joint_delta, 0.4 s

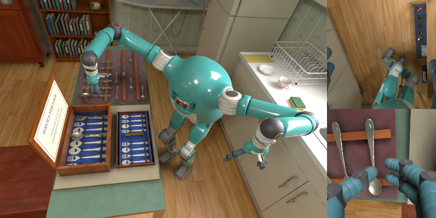R joints 144 97 -109 104 107 -97 -16, 453 -406 110, -11 -12 -99, 66 73 -17, 9, tips 0 -14 145, 12 12 147, -12 13 147. L joints 122 126 -68 120 -62 108 -28, 319 440 186, -1 0 -100, 57 -82 0, 126, tips 0 75 145, 12 -74 147, -12 -74 147. Torso joints 365. Base. Camera 897 403 914, -56 -40 -73, -66 74 10

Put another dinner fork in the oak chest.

R490727527599463519413499t500501500i500500500m500500500 L500499500500499500500500
